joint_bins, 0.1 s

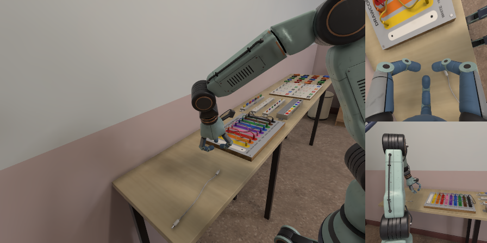R joints -23 6 108 -30 63 -90, 412 71 87, 6 -36 -93, -61 72 -32, 26, tips 0 -21 133, 18 11 133, -18 11 133. Torso joints 87. Base. Camera 53 584 495, 66 -62 -42, -72 -69 -9

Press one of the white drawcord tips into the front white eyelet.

121 129 129 124 132 101 47 128 128 128 128 128 128 128 128 128 128 128 128 128
